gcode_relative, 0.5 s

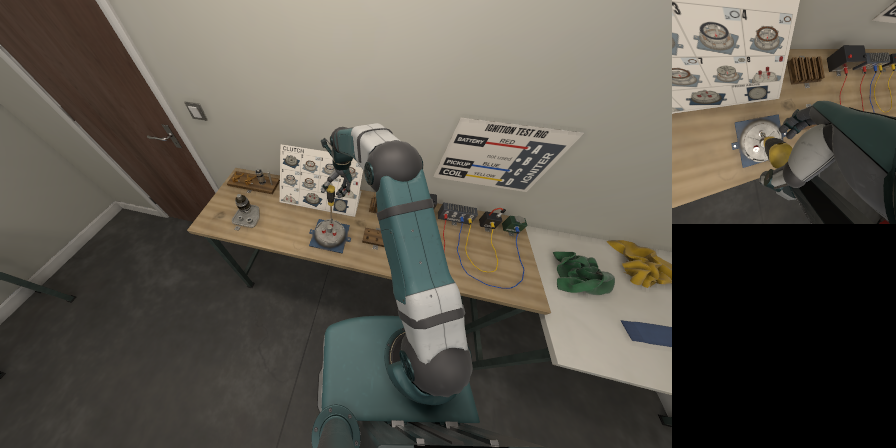R 643 201 275, -26 54 -80, 33 -73 -60, 66, tips 15 6 124, 24 87 125, 6 88 125. Base. Head 1 54. Camera 13 174 925, 59 1 -81, 2 -100 0

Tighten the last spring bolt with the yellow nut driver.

G91 G1 X1.2 Y2.6 Z0.1 A0.2 B-0.1 C60.2 S66.0
